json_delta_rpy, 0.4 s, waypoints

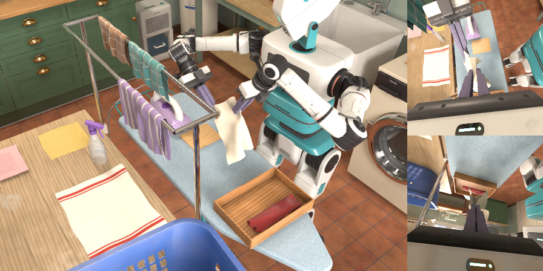R 456 -61 1159, -1 78 -63, -100 -5 -5, 2. L 428 28 1209, 6 -50 -87, -99 8 -11, 11. Base. Camera 1276 843 2102, -49 -58 -66, -76 65 -1

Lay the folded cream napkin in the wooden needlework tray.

{"right": {"position": {"x": -9.7, "y": -15.4, "z": 53.3}, "rotation": {"roll": -9.7, "pitch": -2.2, "yaw": -4.6}, "grip": 0.02}, "left": {"position": {"x": 0.8, "y": 3.5, "z": 3.7}, "rotation": {"roll": -5.1, "pitch": 0.6, "yaw": -0.6}, "grip": 0.07}, "base": {"forward": -0.1, "left": 0.0, "turn_left": 0.0}}
